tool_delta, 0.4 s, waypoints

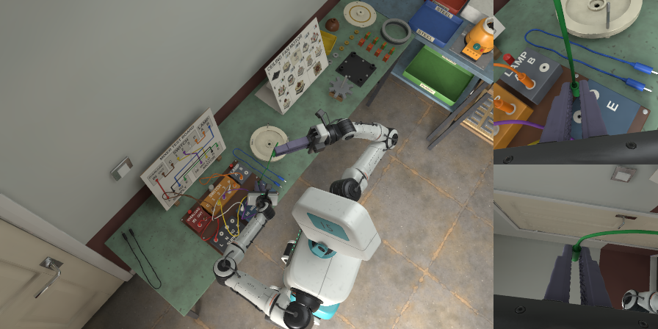R 163 1234 569, -94 -1 -35, -1 100 0, 11. L 136 1757 640, -6 70 72, 100 7 2, 11. Base. Camera 1825, 4 92 39, 100 -5 0

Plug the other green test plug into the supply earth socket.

R553571489500500500489 L543480426516494479489 B500500500
